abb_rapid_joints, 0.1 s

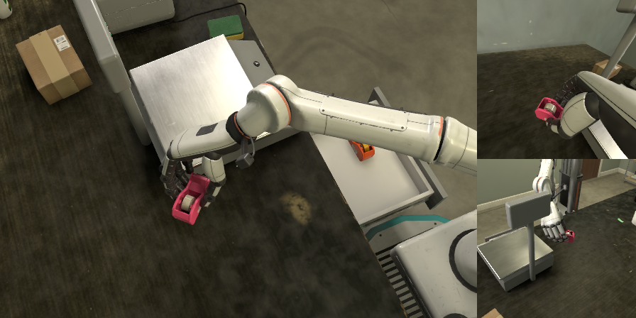R joints -49 22 74 15 57 -17, 419 631 967, -38 31 -87, 66 75 -2, 38, tips 23 37 176, 30 97 178, 6 96 177, -18 95 172, -39 95 155. Torso joints 283. Camera 69 652 1912, 38 -14 -92, -39 -92 -2
MoveAbsJ [-49.0,21.6,73.7,15.5,57.2,-17.5], vmax, fine, tool0;
g_MoveTo 38.5;
Set_thumb [22.6,37.0,176.2];
Set_index [29.9,97.2,177.9];
Set_middle [5.9,96.4,177.5];
Set_ring [-17.5,95.0,172.3];
Set_little [-39.3,95.4,155.1];
Set_torso [283.2];

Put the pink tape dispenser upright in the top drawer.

MoveAbsJ [-44.5,17.2,79.3,19.4,63.5,-30.2], vmax, fine, tool0;
g_MoveTo 23.7;
Set_thumb [22.8,73.3,164.1];
Set_index [28.6,74.5,170.8];
Set_middle [6.4,84.9,173.7];
Set_ring [-17.0,89.4,170.6];
Set_little [-39.2,95.3,155.1];
